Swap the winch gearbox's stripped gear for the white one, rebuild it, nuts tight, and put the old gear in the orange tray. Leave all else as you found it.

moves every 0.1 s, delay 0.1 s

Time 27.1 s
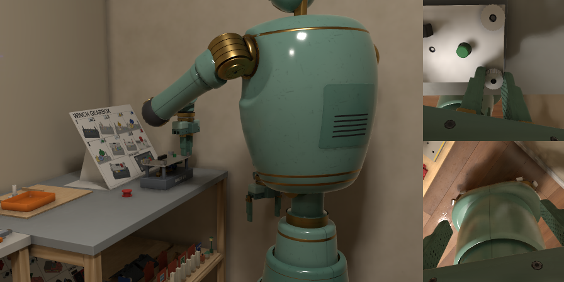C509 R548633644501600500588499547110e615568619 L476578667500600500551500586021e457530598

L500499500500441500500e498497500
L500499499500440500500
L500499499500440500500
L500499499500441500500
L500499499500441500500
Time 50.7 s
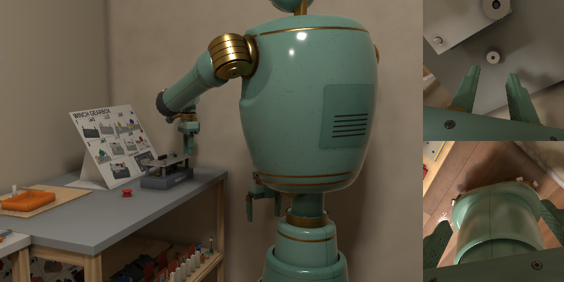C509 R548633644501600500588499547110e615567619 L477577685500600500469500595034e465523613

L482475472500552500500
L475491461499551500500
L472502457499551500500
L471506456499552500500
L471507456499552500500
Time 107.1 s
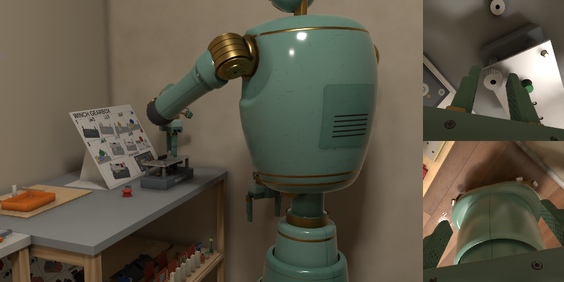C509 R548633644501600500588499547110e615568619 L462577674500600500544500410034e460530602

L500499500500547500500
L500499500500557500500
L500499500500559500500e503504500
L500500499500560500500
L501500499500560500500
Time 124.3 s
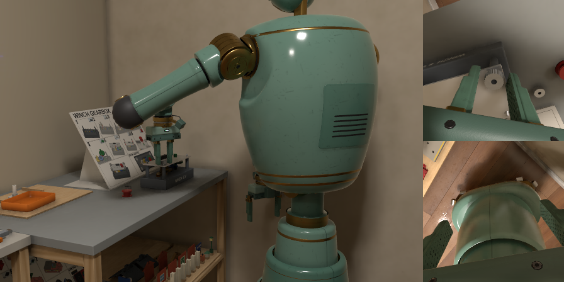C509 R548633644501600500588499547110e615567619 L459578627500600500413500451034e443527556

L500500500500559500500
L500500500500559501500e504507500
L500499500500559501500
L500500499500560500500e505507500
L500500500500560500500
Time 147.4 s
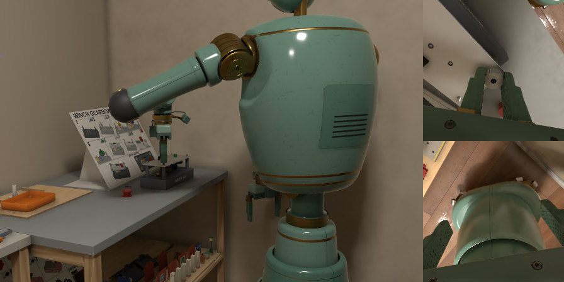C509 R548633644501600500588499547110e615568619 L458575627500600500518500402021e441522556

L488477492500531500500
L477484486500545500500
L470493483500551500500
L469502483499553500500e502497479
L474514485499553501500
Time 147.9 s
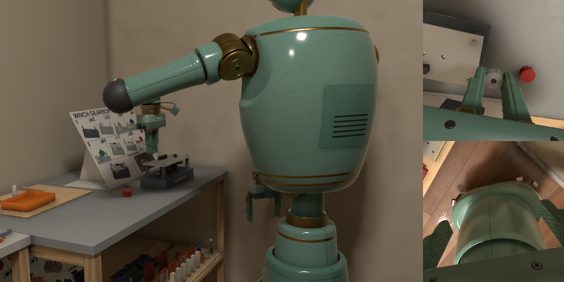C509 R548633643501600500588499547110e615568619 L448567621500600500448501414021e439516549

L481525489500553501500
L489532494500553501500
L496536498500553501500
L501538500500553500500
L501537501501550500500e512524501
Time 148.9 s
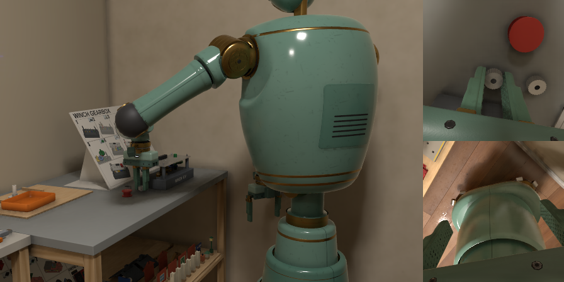C509 R548633644501600500588499547110e615568619 L441598617501600500409501541021e447531545

hold
hold
L501500500500500500513
hold
hold
L500499500
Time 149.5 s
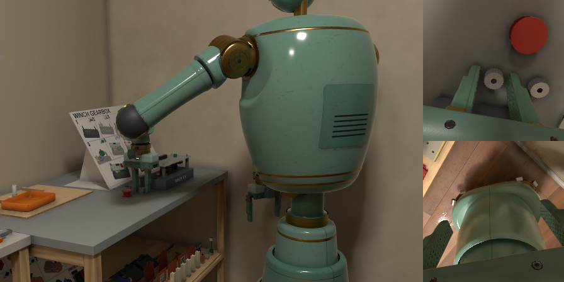C509 R548633644501600500588499547110e615567619 L441600617500600500409500541034e448532545

L500497500
L500485500
L500472500500500500494
L500459500
L501451500500500500500
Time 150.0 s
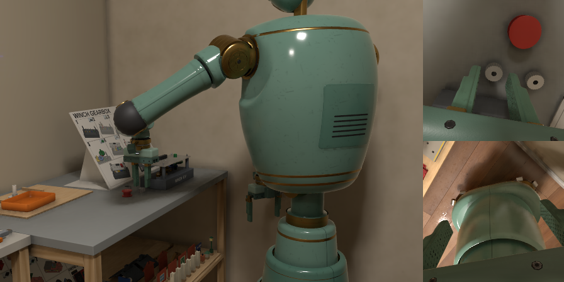C509 R548633644501600500588499547110e615567619 L441593617500600500409500541028e446529545

L501448500
L501451503
L507464517
L513481532
L517496543
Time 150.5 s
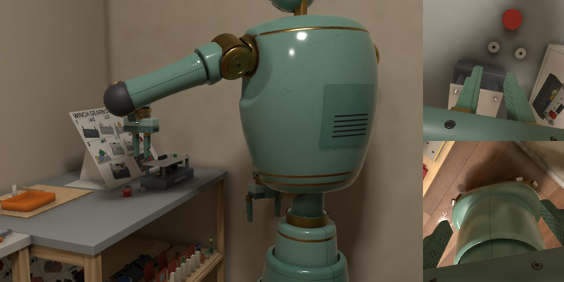C509 R548633643501600501588499547110e615567619 L442569620500600500409500541028e440518547

L519505547e510523550
L520509547
L520510546
L517509540
L513508531
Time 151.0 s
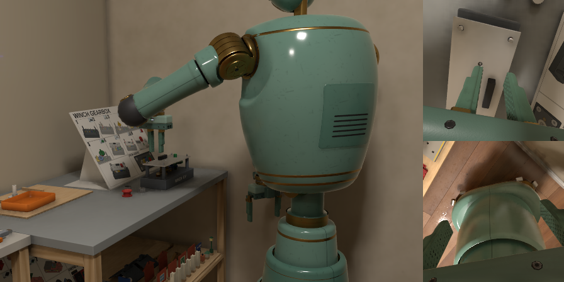C509 R548633644501600501588499547110e615567619 L452571644501600499409501542028e445528573

L507505517
hold
hold
hold
L500508500
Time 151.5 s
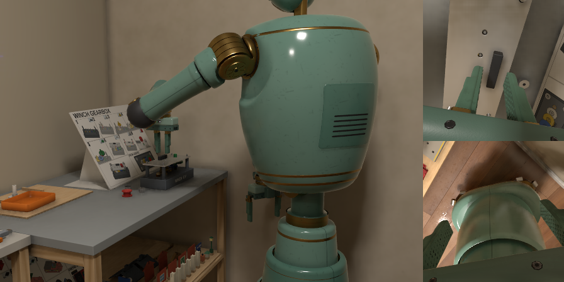C509 R548633644501600500588499547110e615567619 L455573653500600500409500542028e448530581

L500514499
L500513499
L499507499
hold
hold
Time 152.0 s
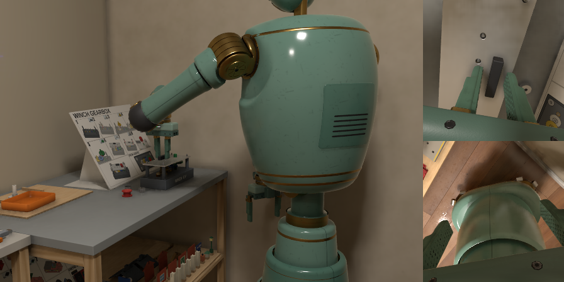C509 R548633644501600500588499547110e615567619 L455578652500600500409500542028e450532580

L500500500
L500500500500500500472
hold
hold
hold
L501496499
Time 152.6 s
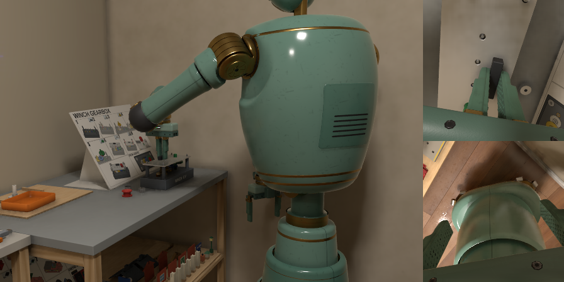C509 R548633644501600500588499547110e615567619 L455578652500600500409500542011e450532580

L501491499
L500482500e496494502
L500471500
L499465493
L497466479
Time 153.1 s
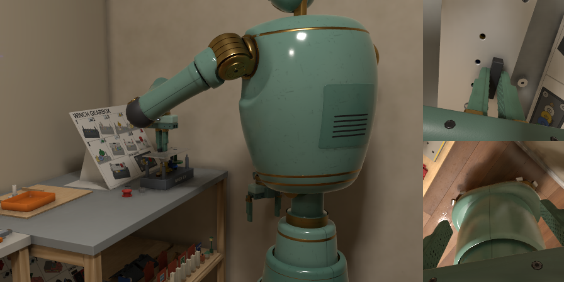C509 R548633644501600500588499547110e615568619 L455569652500600500409500542011e448529581

L494475464
L491490451
L490500445499499500500e490491445
L490503444
L490504444
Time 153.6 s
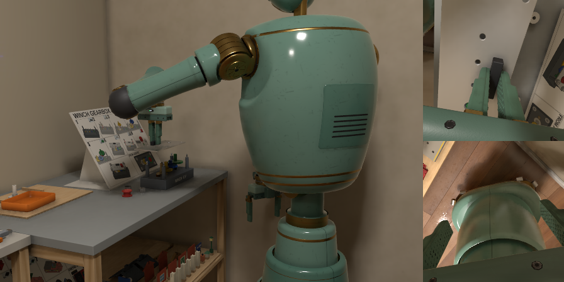C509 R548633644501600500588499547110e615568619 L451562629499600501409499541011e440520561

L489503443499500499500
L489503443
L490504444
L492515455
L495532472
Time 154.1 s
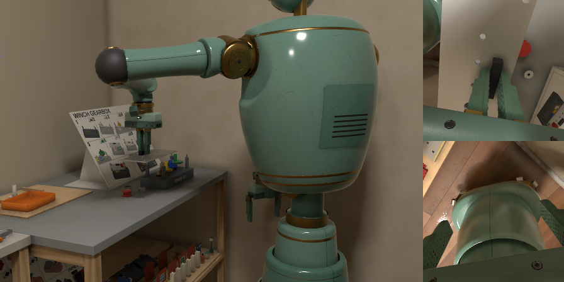C509 R548633643501600500588499547110e615568619 L445565600500600500408500540011e440496531

L496547486
L498553495
L500550499
L501543499
L501532500
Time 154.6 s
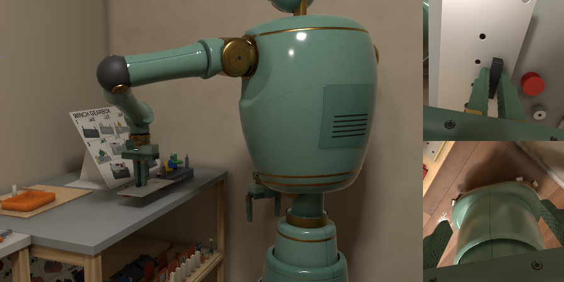C509 R548633644501600500588499547110e615568619 L444591594501600500409501541011e441501530

L500520500
L500510500
L501504500
hold
hold
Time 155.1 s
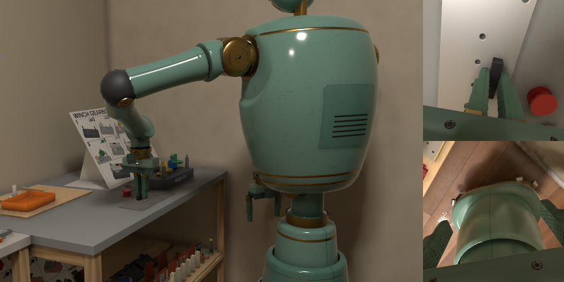C509 R548633644501600500588499547110e615568619 L444599594500600500409500540011e442509530

L500500500500500500517
hold
hold
hold
L500492500
L501479500500501500500
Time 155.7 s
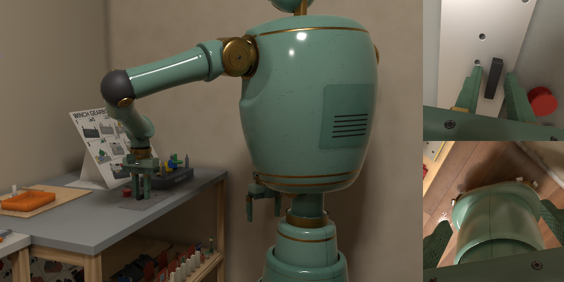C509 R548633644501600500588499547110e615568619 L444599594500600500409500540028e442509530

L501466499500504500500
L500456499500508500500
L500450500500511500500
L501448500500512500500
L504456509499512500500
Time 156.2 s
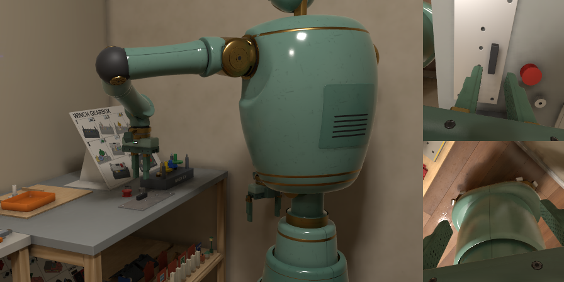C509 R548633644501600500588499547110e615568619 L444580594500600500413499550028e440493529

L509470525499512499500
L512486538500512499500
L513499545500512500500
L516505549500512500500
L517505551500512500500
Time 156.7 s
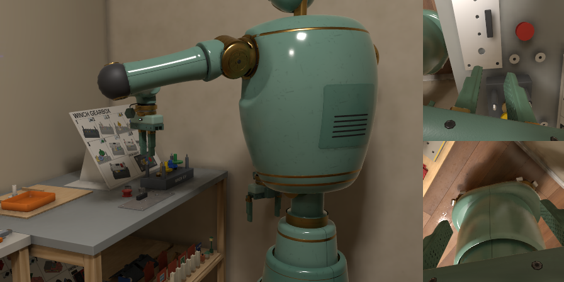C509 R548633643501600501588499547110e615568619 L448567608500600500426500568028e440509536

L517505551500512501500
L517506550500512501500
L517506550501512500500
L517505550501512500500
L517505550501512500500
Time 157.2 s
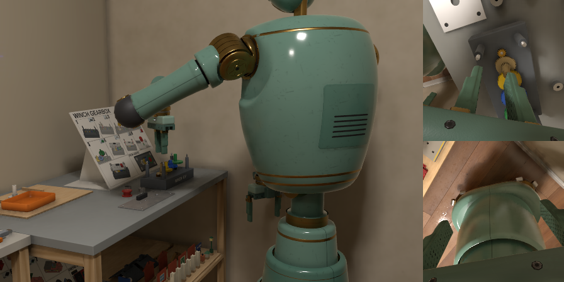C509 R548633644501600501588499547110e615568619 L457570636500600500444501583028e444528565

L517506550501512500500
L515506545501511501500e524511544
L513506537501509501500e523509535
L509505525501506500500e517506523
L505502511
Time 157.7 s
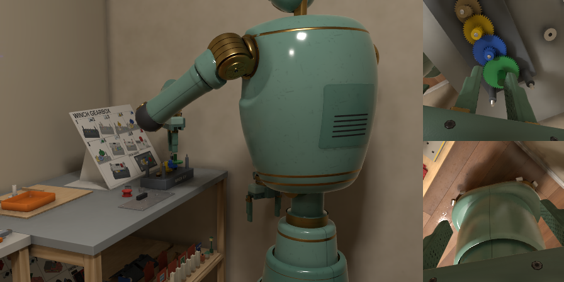C509 R548633644501600500588499547110e615567619 L465573661500600499463501593028e456534592

hold
hold
L500500500
L500505501
L500513501
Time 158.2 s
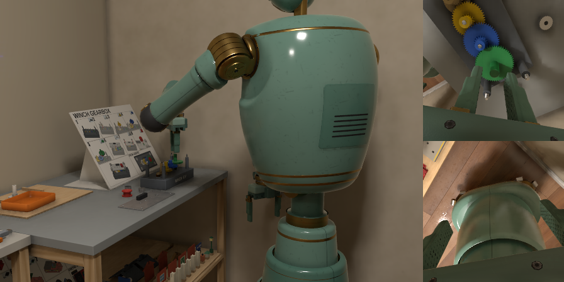C509 R548633644501600500588499547110e615567619 L466573663500600500464500593028e456534592

L500516500
L501512500
L501506500
L500502500500500501500
hold
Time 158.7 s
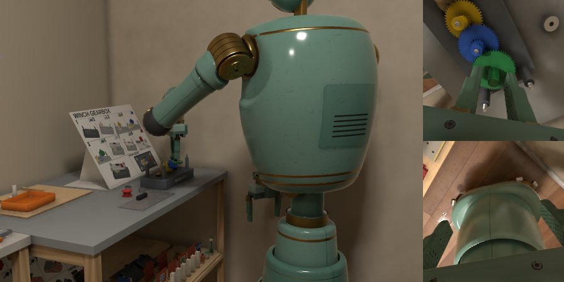C509 R548633644501600500588499547110e615567619 L466580663500600500464500593028e459537592

hold
L500499500500500500471
hold
hold
hold
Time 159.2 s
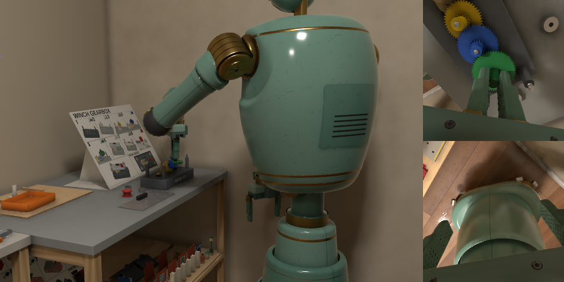C509 R548633644501600500588499547110e615567619 L466580663500600500464500593012e459537592

L500496500
L500491500
L500482500
L500472500
L504465502
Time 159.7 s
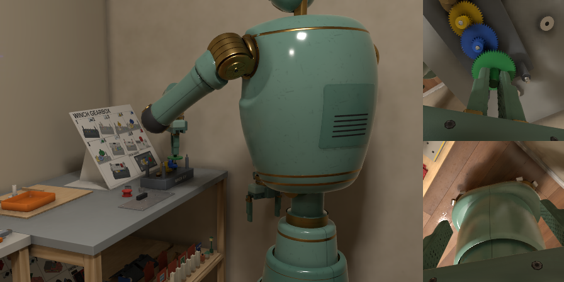C509 R548633644501600500588499547110e615567619 L466574663500600500464500593012e457535592

L512462507
L522471515
L533489523e516494529
L539504527e527505530
L539512528e532509528
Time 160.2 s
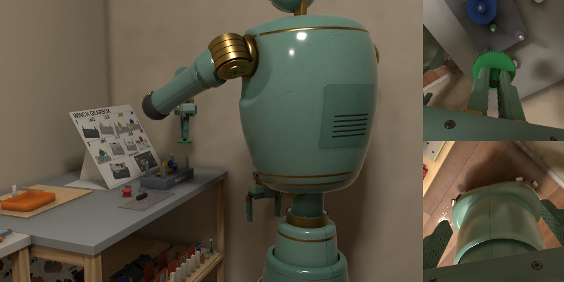C509 R548633644501600500588499547110e615568619 L479562672500600499464501593012e460526605

L530523521
L516538511
L505548503
L501550500
L500546499
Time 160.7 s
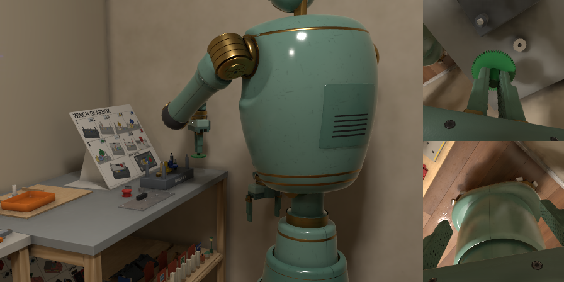C509 R548633644501600500588499547110e615568619 L488580679500600499464501593012e471534609

L500538499
L499527500
L499518499
L499510499501500500500
hold
